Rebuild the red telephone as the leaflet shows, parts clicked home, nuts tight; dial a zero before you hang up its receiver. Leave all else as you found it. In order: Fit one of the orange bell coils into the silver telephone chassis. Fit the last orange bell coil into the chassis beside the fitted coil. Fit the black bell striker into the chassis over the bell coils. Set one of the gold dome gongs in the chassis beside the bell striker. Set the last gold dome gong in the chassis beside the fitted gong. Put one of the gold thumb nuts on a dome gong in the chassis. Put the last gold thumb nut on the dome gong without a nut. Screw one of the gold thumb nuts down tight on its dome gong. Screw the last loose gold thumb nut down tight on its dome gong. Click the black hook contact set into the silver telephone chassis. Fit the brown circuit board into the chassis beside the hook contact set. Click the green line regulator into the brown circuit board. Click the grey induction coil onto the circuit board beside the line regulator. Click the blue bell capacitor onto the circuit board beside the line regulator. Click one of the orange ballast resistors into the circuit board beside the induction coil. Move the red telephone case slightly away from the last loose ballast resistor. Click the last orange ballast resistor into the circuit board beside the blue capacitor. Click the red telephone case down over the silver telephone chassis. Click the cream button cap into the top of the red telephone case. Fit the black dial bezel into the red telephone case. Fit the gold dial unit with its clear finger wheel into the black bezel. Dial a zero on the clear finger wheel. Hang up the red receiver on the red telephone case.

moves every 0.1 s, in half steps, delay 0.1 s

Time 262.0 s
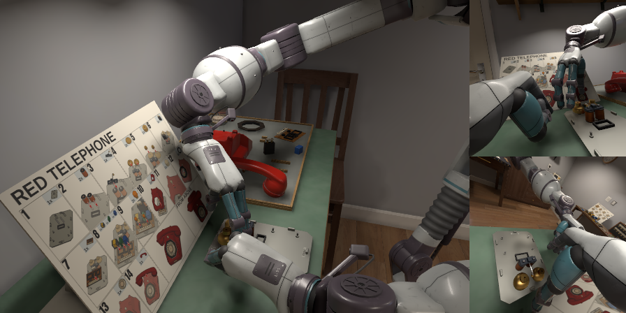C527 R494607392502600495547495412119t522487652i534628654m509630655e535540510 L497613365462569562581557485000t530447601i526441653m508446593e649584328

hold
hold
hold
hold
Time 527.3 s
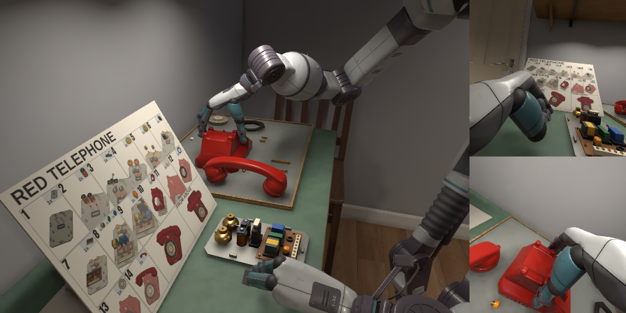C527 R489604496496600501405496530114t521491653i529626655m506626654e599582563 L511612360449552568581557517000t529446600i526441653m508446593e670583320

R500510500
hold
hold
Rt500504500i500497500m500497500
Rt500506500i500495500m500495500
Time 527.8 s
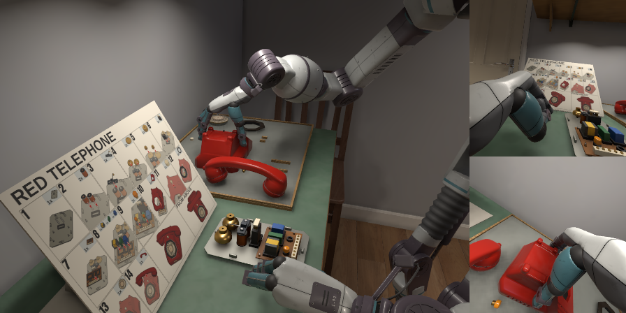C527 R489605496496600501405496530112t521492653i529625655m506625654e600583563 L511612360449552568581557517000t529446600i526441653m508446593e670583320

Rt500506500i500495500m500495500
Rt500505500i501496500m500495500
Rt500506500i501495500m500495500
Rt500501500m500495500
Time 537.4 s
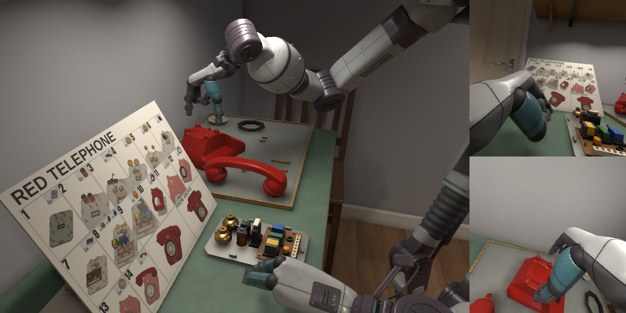C527 R474584487495600500420496559061t521502653i521613655m509555593e575581538 L511612360449552568581557517000t529446600i526441653m508446593e670582320

R484496387486486508500t500508499i500493500e483512436
R500502398486488508500t500509494i500490496e498518450
R527510428488490507500t502511486i501489490
R552518462489490505500t502510483i502490485
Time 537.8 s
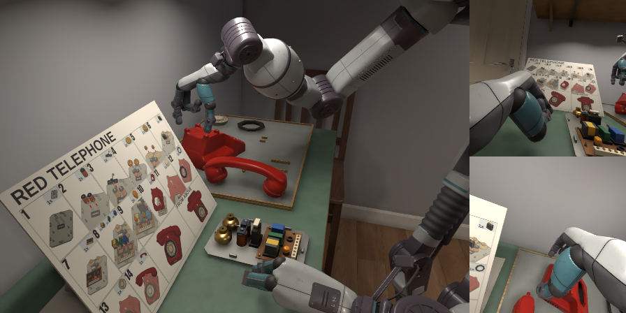C527 R471583464491599490415497552044t522514650i521603652m509555593e573584528 L511613360449552568581556517000t529446600i526441653m508446593e670583320

R578528502488488507500t502506488i503491485
R594538533485488506500t501506492i502491490
R596548553485488506500t501507497i502491496e621530597
R588552559485488506500t500510498i501490499e626516604
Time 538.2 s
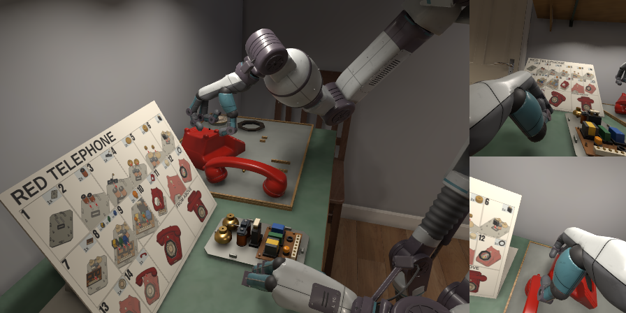C527 R488590465487597480411497545027t524524634i525590635m509555593e593592541 L511613360449552568581556517000t529446600i526441653m508446593e670583320

R578566559488488504500t500509499i501495500
R570578555490492503500i501495500
R551576542493496500500t500501500i500498500
R532568526497498500500
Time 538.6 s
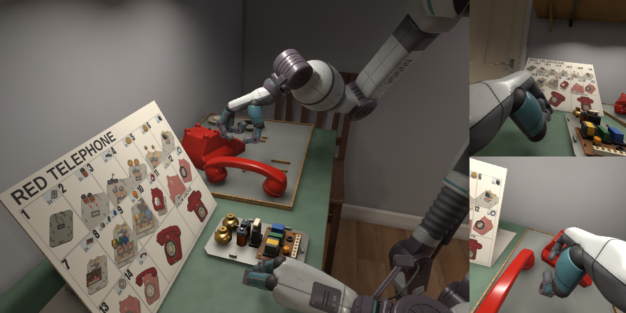C527 R504604477486595471408498539014t524534633i526582635m509555593e619593558 L511612360449552568581556517000t529446600i526441653m508446593e670583320

R515550514t500501500
R506536505t500499500i500498500e519500509
R501522502t500503499i501495499m500500498
R500514500t500501500i500500501m499500500
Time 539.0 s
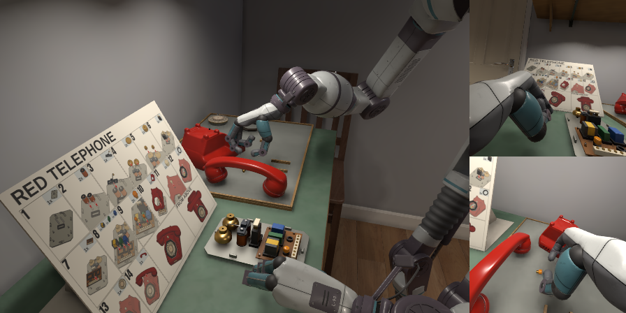C527 R508614479486595471407498538013t524534633i526580635m509555593e625593560 L511613360449552568581556517000t529446600i526441653m508446593e670583320

R500506500t500502500i500502500
Rm500500501
hold
hold
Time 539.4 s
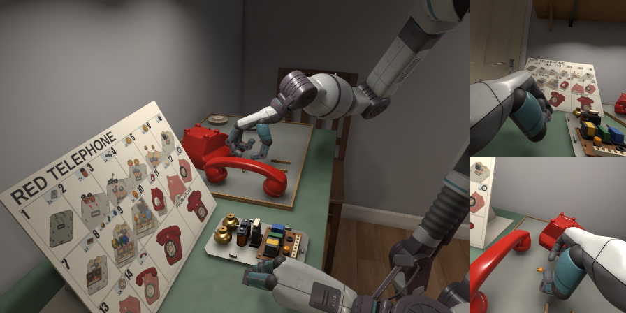C527 R508615479486595471408498538011t524536633i526581635m509555593e625593560 L511613360449552568581556517000t529446600i526441653m508446593e670583320

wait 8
L501500502
L504500505
L504500509497502500500e502502503
L507500512496502498500e504504505
L508498514496502498500e506504505
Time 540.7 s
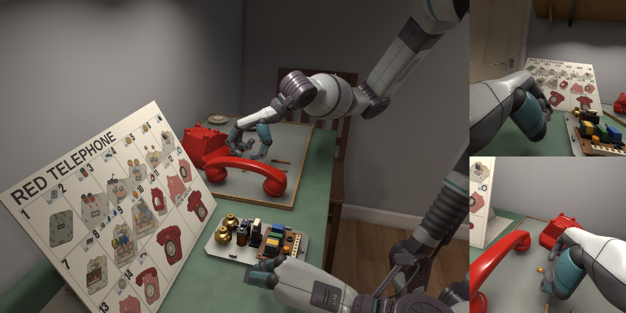C527 R508615479486595471407498538011t524536633i526581635m509555593e625593560 L512612362449553568581557516000t529446600i526441653m508446593e671583321

R500502500 L510500517496504498500e509506506
L511498522495504496500e509506506
L513500521494502495500e512508506
L514496519495502496500e513508508
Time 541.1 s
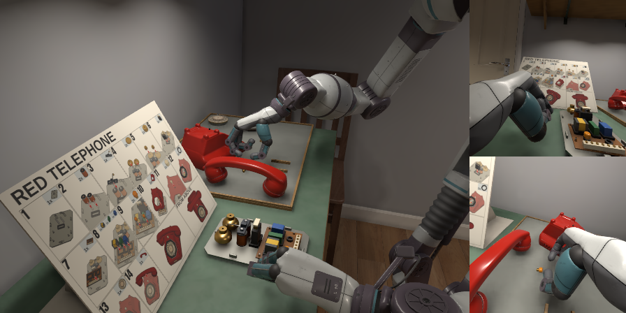C527 R508616479486595471407498538011t524536633i526581635m509555593e625593560 L514613366452557567583555512000t529446600i526441653m508446593e673584322

L514496519494500495500e514508509
L513494518492500496500e514508509
L513494515492498496500e514508509
L512494513492496496500e517508510
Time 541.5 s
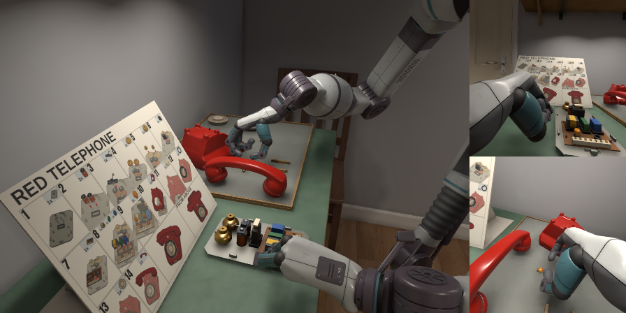C527 R507615479486595471407498538011t524536633i526581635m509555593e625593560 L517612369454562564584553509000t529446600i526441653m508446593e676586324

L511490512490496497500e517508510
L512490506492494499500e517508510
L510488503492492499500e517508510
L508484501493492500500e515508511
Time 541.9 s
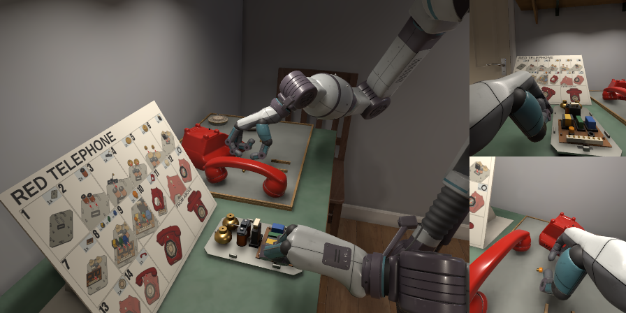C527 R508615479486595471407498538011t524536633i526581635m509555593e625593560 L520610371453566558585552510000t529446600i526441653m508446593e679588326

L507482500493492500500e515508511
L506482498491490502500e514508509
L506482498492490503500e514506509
L506482495495490504500e513506508
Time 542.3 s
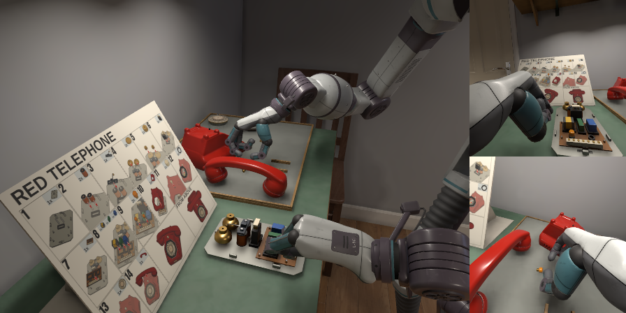C527 R508616479486595471407498538011t524536633i526581635m509555593e625593560 L521606371449569551584553512000t529446600i526441653m508446593e683589328

L504480495495492504500e512504506
L504484495495492504500e510504507
L502482493497492502500e509504506
L504486495497494502500e508504504
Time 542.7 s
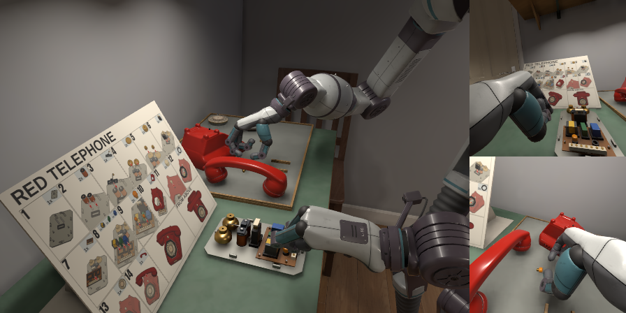C527 R507615479486595471407498538011t524536633i526581635m509555593e625593560 L522602369444570545582556516000t529446600i526441653m508446593e685590329

L502490496e505502504
L502492499500498503500e502500503
Le501500502
hold
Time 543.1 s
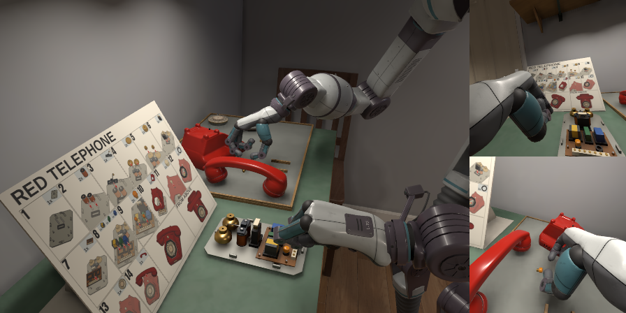C527 R507615479486595471407498538011t524536633i526581635m509555593e625593560 L522600368442569543580557517000t529446600i526441653m508446593e686591330

hold
L499504498
L499512498
L500534500499500498500
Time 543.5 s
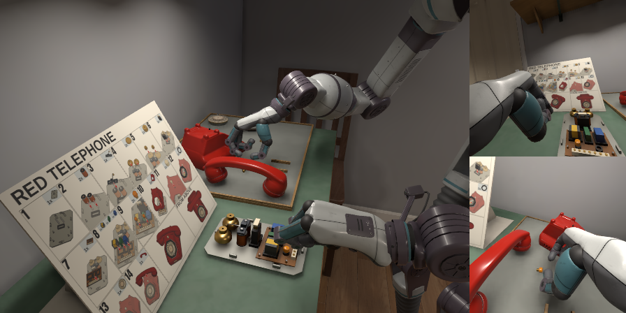C527 R507615479486595471408498538011t524536633i526581635m509555593e625593560 L522601368442569543580557517000t529446600i526441653m508446593e686590330

L500552500
L500550500
L500534500
L500522500
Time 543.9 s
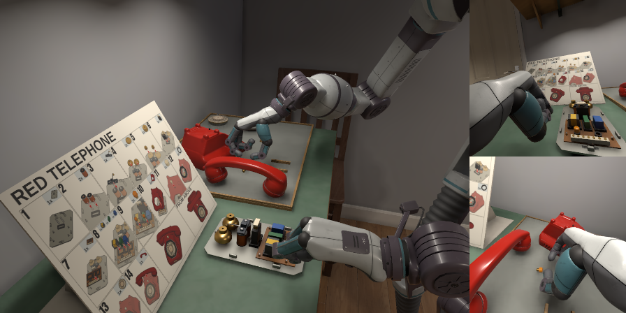C527 R507615479486595471408498538011t524536633i526581635m509555593e625593560 L522610368442570543581557517000t529446600i526441653m508446593e686590329

L500514500
hold
hold
hold
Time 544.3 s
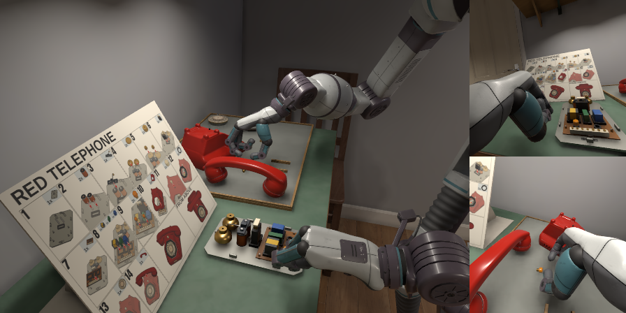C527 R507615479486595471408498538011t524536633i526581635m509555593e625593560 L522613368442570542581557517000t529446600i526441653m508446593e686590329

R498508497500492500500
R494514492500484500500
R491518487500476500500
R490518483500472500500
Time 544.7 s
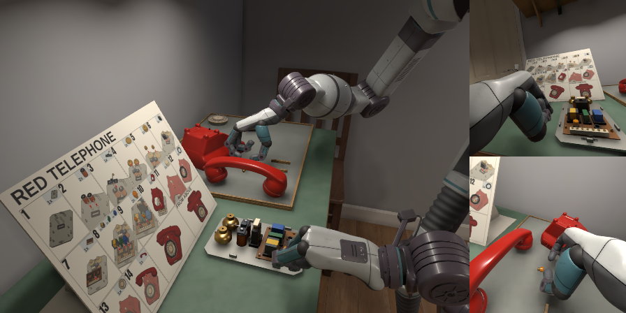C527 R507617478489595470405498530011t524536633i526581635m509555593e623591563 L522613368442570542581557517000t529446600i526441653m508446593e686590329

R493520488499478498500
R498522494497488500500
R499520498
R500516500
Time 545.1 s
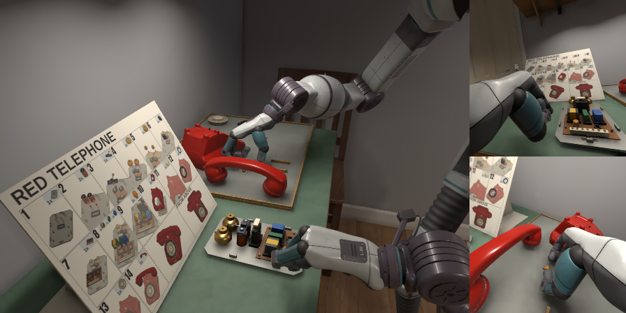C527 R506622476493595469402499517011t524536633i526581635m509555593e622589565 L522613368442570542581556517000t529446600i526441653m508446593e686590329

hold
hold
R500500500
Rt500503500i500497500
Rt500505500i500496500
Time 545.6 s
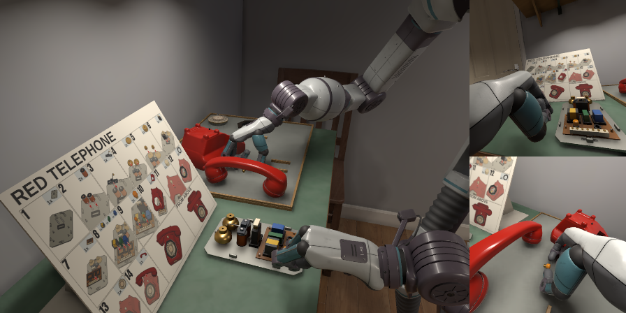C527 R506623476493595468402499517011t524536633i526581635m509555593e622589565 L522613368442570542581557517000t529446600i526441653m508446593e686590329

Ri500496500
Ri501495500
Ri501496500
Rt500502500i501495500
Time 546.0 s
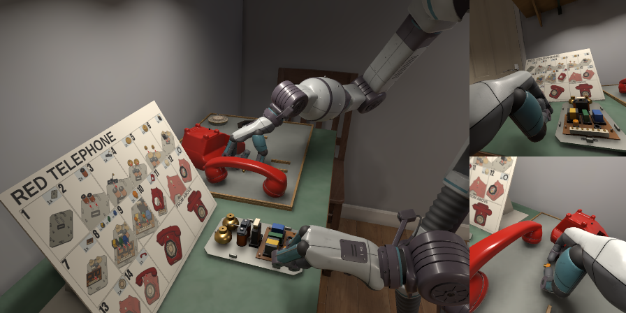C527 R506623476493595468402499517004t524541633i527575635m509555593e622589565 L522613368442570542581557517000t529446600i526441653m508446593e686590329

Rt500503500i500496500
Rt500503500i500496500
Rt500504500i500496500
Rt500500499i500499499
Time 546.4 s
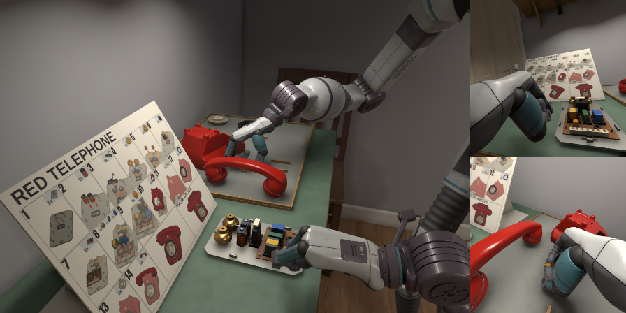C527 R506623476493595468402499517000t524543634i527571635m509555593e622589565 L522613368442570542581557517000t529446600i526441653m508446593e686590329

Rt500502498i500498498m500500497
Rt501503497i501496497m500499496
Ri501497498
Rt501504499i501496499m500500496
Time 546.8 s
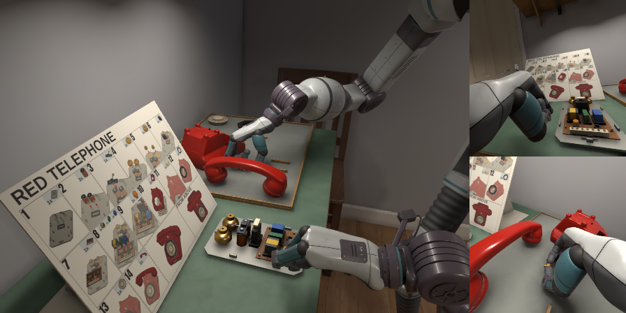C527 R506623476493595468402499517000t524543632i527570634m509554590e622589565 L522613368442570542581557517000t529446600i526441653m508446593e686590329

R500498500t500504499m500500496
R500494500m500500496
R500494500t500505498i500496498m500500496
R500496500m500500496
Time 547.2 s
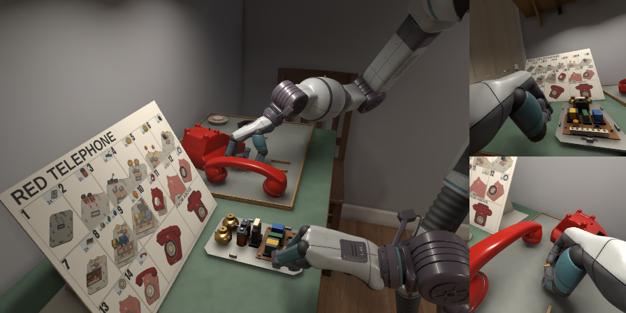C527 R506623476493595468402498517000t524544633i528570635m509554585e622589565 L522613368442570542581557517000t529446600i526441653m508446593e686590329

hold
Rm500500496
Rt501504499m500501497
R500494500t500502500i500498500m500501499
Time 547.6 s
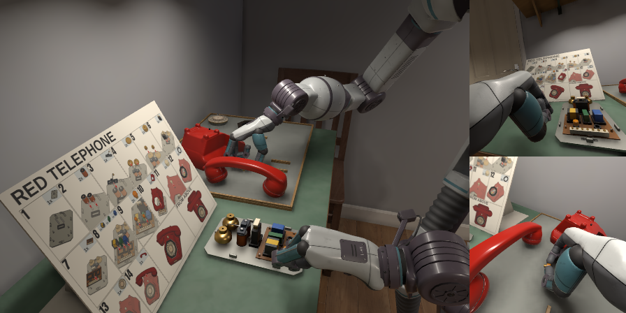C527 R506622476493595468402499517000t524544633i527570635m509554580e622589565 L522613368442570542581557517000t529446600i526441653m508446593e686590329

R500486500m500501502
R500474500i500498499m500500504
R500462497t501502499e482490509
R502446489503498500500
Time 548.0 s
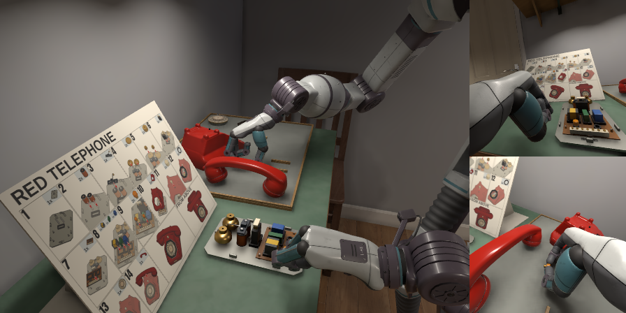C527 R506618476493594468402498518000t524543633i527570636m509555582e620588566 L522613368442570542581557517000t529446600i526441653m508446593e686590329

R507426475504494499500t501503499i501497499m500500501
R510420456510484500500
R516432434520468500500t501504499
R520452419528454501500i500496498m500500499
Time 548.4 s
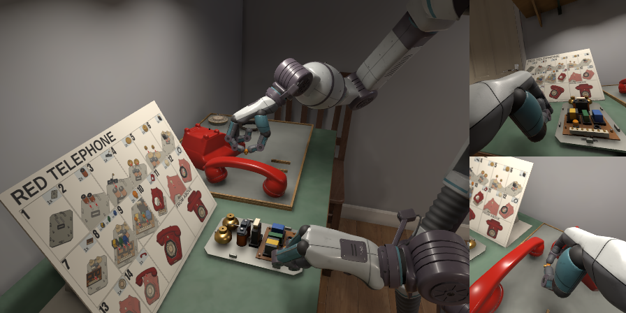C527 R507603469495596473400497509000t524544633i528570636m509555584e608585565 L522613368442570542581557517000t529446600i526441653m508446593e686590329

R521468413531448505500m500500498
R522484412529448509500t501505498i501495498m500501497
R527494411527448510500i501495497m500501497
R528502410525448514500
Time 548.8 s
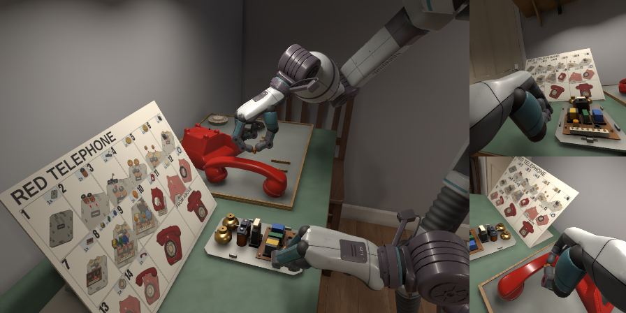C527 R512597451496600494404494471000t524544634i527570636m509555581e590582557 L522613368442570542581556517000t529446600i526441653m508446593e686590330

R527506411525448517500m500500498e448490463
R528510413521448519500
R528508413520446520500
R531512413518446524500
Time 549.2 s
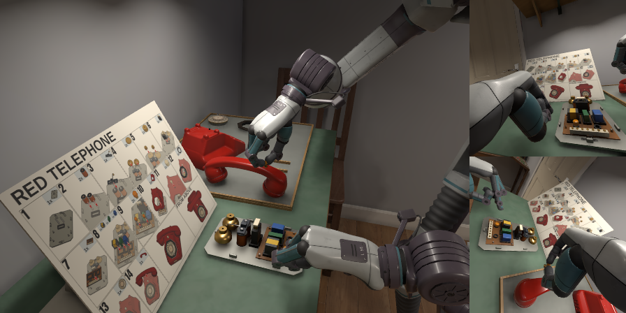C527 R517598433482598509423492436000t524544634i527570636m509556579e580580549 L522613368442570542581557517000t529446600i526441653m508446593e686590329

R529512414515448527500
R530516416510448527500
R530520419509448528500
R529528421506450528500
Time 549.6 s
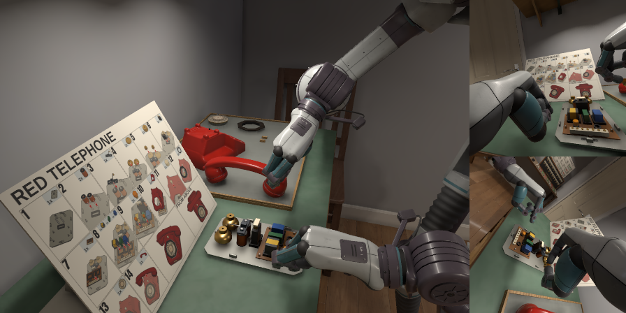C527 R522601415459591509455489411000t524544634i527570635m509556579e576580542 L522613368442570542581557517000t529446600i526441653m508446593e686590329

R528538420502456523500e490502480
R524548431500468517500e498508477
R517554448497482510500e509518478
R511550467497492502500
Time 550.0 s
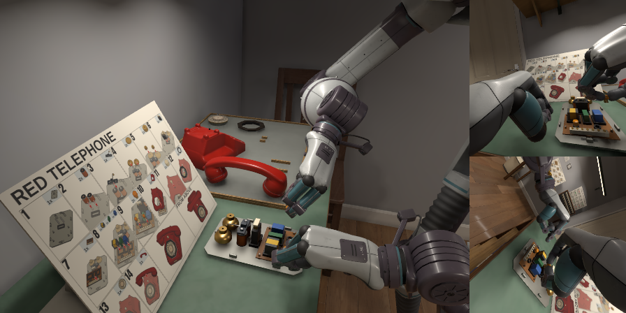C527 R527609399444583499483487402000t524544634i527570635m509556579e575582537 L522613368442570542581557517000t529446600i526441653m508446593e686590329

R507540485
R502524496
R500518500t501504498i501496498
R500510500t500503499i500497499m500500502
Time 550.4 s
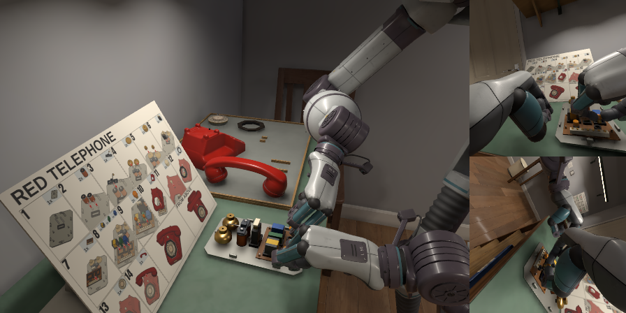C527 R528616396444583497485486402000t524544634i527570635m509556579e577584536 L522613368442570542581557517000t529446600i526441653m508446593e686590329

Rm500499503
Rm500499504
Rm500499503
hold
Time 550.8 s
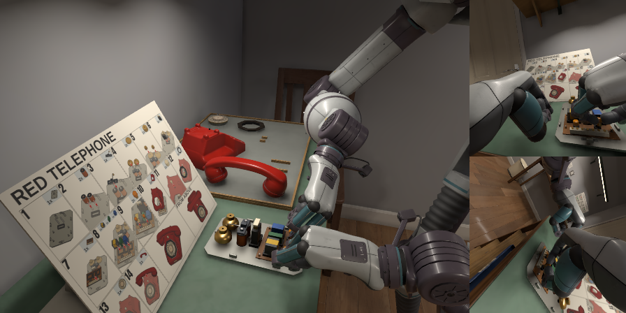C527 R528617396444583497485486402000t524544634i527570636m509554583e577584536 L522613368442570542581557517000t529446600i526441653m508446593e686590329

Rm500500501
hold
Ri501497498
hold
R497502500501500502500t501503498
R492506499501498502500m500500499
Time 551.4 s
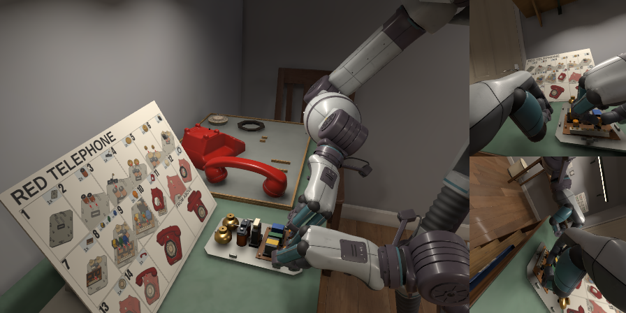C527 R528617396443582497485486402000t524544634i528570636m509555584e577584536 L522613368442570542581557517000t529446600i526441653m508446593e686590329

R490508497501498502500i500496498
R494506499
R499504498m500500499
hold
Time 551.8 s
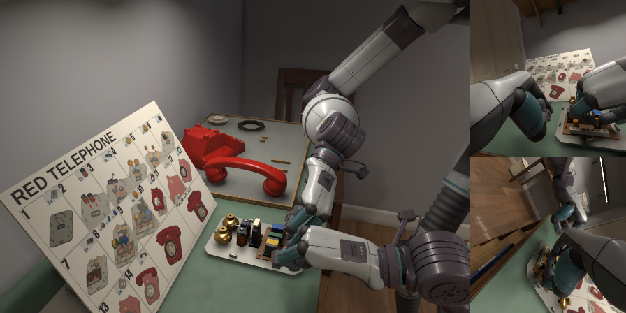C527 R526618395443582497486487402000t524543633i527570635m509555583e577584536 L522613368442570542581556517000t529446600i526441653m508446593e686590329

R497500500t501504498m500501499
Rm500501499
hold
R500502500
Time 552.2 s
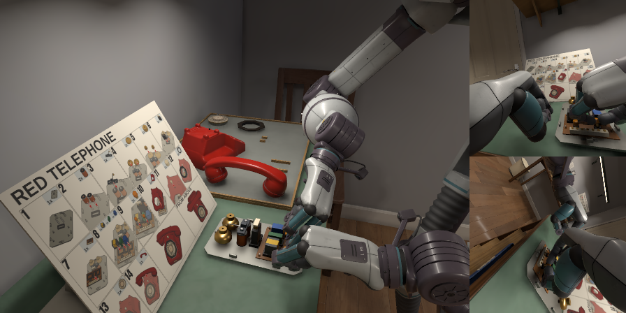C527 R526618395443582497486487402000t525543633i527570635m509556581e577584535 L522613368442570542581557517000t529446600i526441653m508446593e686590329

hold
R500504500
hold
hold
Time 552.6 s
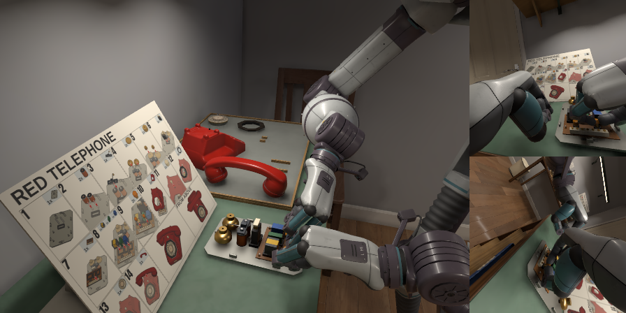C527 R526619395443582497486487402000t525543633i527570635m509556581e577584535 L522613368442570542581557517000t529446600i526441653m508446593e686590329

R500502500
hold
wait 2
R500500500
R503500500
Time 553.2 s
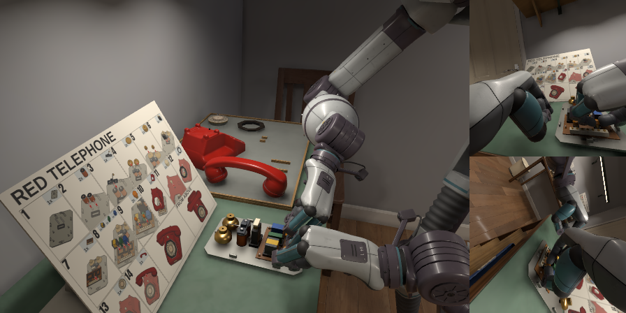C527 R526619395443582497486487402000t525543633i527570635m509556581e577584535 L522613368442570542581557517000t529446600i526441653m508446593e686590329

R504500499
R506500498
R504500499
hold
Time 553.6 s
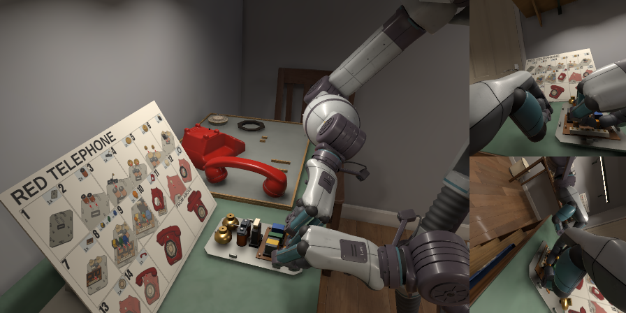C527 R527619395443582497486487402000t524543633i527570636m509556581e578585535 L522613368442570542581557517000t529446600i526441653m508446593e686590329

hold
hold
Rt500503500i500497499
Rt500501500i500499500
Rt500499500i500501500
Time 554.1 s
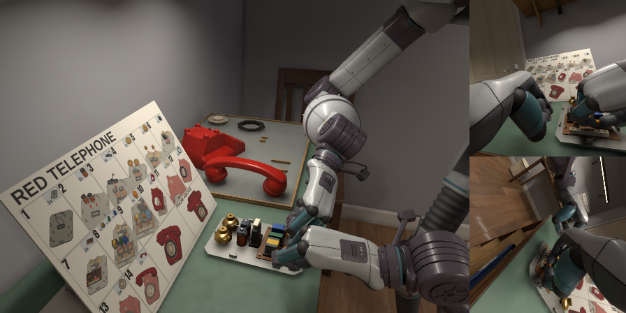C527 R527619395443582497486487402000t524543634i527570636m509556581e578585535 L522613368442570542581557517000t529446600i526441653m508446593e686590329

hold
Rt500499500i500501500
Rt500498500i500501500
Rt500496500i499503500
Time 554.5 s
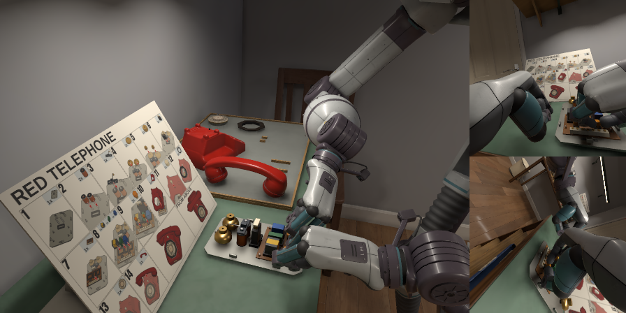C527 R527619395443582497486487402001t524542633i527571636m509556581e578585535 L522613368442570542581557517000t529446600i526441653m508446593e686590329

Rt500496500i499504500
Rt500498500i499504500m500499502
Rt500501500m500499506
R500498500m500500507
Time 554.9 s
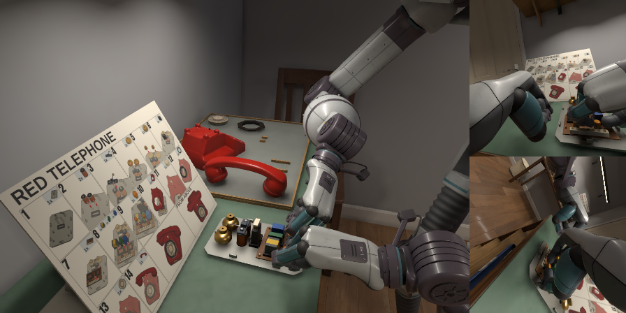C527 R527619395443582497486487402006t524539633i526576636m509555584e578585536 L522613368442570542581557517000t529446600i526441653m508446593e686590329

R500490500m500500507
R500484500m500500506
R500480500
R500482500
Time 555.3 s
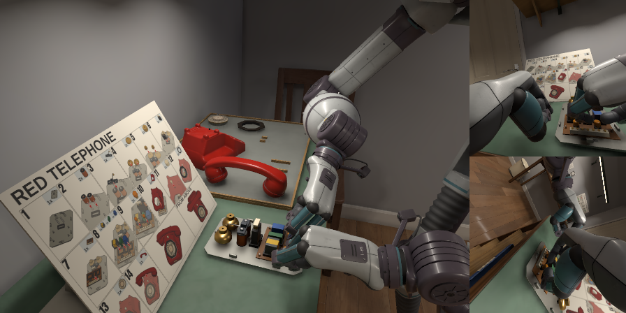C527 R527616395443582497486486402005t524540633i526576636m509554592e577584535 L522613368442570542581557517000t529446600i526441653m508446593e686590329

R500488500
Ri500500499
hold
hold
R498500501500498490500t500502500i500498500
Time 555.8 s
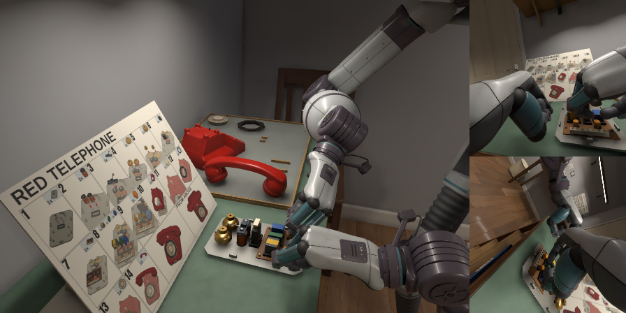C527 R527615395443582497486487402005t524540633i526576635m509554592e576584535 L522613368442570542581557517000t529446600i526441653m508446593e686590329

R497500500499498478500t500505500i501495500
R494498502499496468500
R494500502499496461500t500504500i501495500
R494500502498496457500t500503500i500495500
